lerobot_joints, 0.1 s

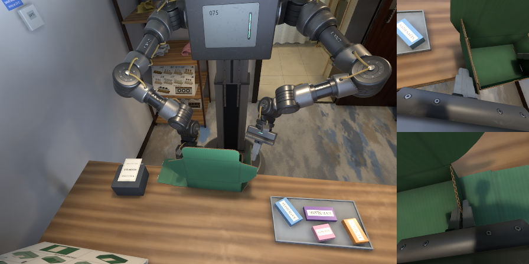R joints 76 18 -119 95 -49 -39 -19, 539 -144 21, 42 1 -91, 1 -100 0, 2. L joints 73 32 -110 119 -37 -57 -51, 500 119 106, 59 -25 -77, -38 -93 2, 0. Torso joints 847. Base. Camera 1038 55 817, -67 -18 -72, -16 98 -10
{"right_j1.pos": 76.4, "right_j2.pos": 18.3, "right_j3.pos": -118.8, "right_j4.pos": 94.8, "right_j5.pos": -49.5, "right_j6.pos": -39.1, "right_j7.pos": -19.0, "right_grip.pos": 2, "left_j1.pos": 73.3, "left_j2.pos": 32.0, "left_j3.pos": -109.9, "left_j4.pos": 118.8, "left_j5.pos": -36.7, "left_j6.pos": -57.2, "left_j7.pos": -50.9, "left_grip.pos": 0, "t1.pos": 846.8, "forward.pos": 0.0, "left.pos": 0.0, "turn_left.pos": 0.0}

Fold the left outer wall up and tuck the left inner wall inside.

{"right_j1.pos": 75.8, "right_j2.pos": 18.2, "right_j3.pos": -119.2, "right_j4.pos": 94.1, "right_j5.pos": -48.4, "right_j6.pos": -39.4, "right_j7.pos": -20.1, "right_grip.pos": 1, "left_j1.pos": 79.7, "left_j2.pos": 22.3, "left_j3.pos": -106.4, "left_j4.pos": 112.4, "left_j5.pos": -63.5, "left_j6.pos": -43.7, "left_j7.pos": -20.7, "left_grip.pos": 36, "t1.pos": 846.5, "forward.pos": 0.0, "left.pos": 0.0, "turn_left.pos": 0.0}
